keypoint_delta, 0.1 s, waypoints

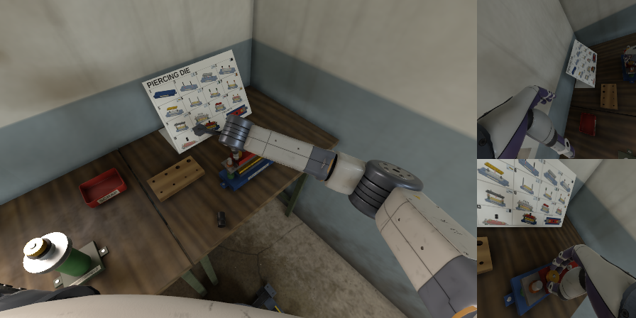R -2 530 464, -2 100 2, 19 -2 98, 21, tips 16 28 125, 24 64 125, 6 65 126, -10 42 56, -22 41 51. L -461 139 308, 0 100 0, -16 0 -99, 96, tips 15 12 123, 21 -106 124, 4 -106 125, -13 -107 122, -28 -104 102. Base. Head 9 51. Camera 1518, 0 77 63, 100 0 0

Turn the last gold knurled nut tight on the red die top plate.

R500498500509500493491500507t500496500i500504500m500504500r500499501l501500500 L501499499 B500500500 E499500
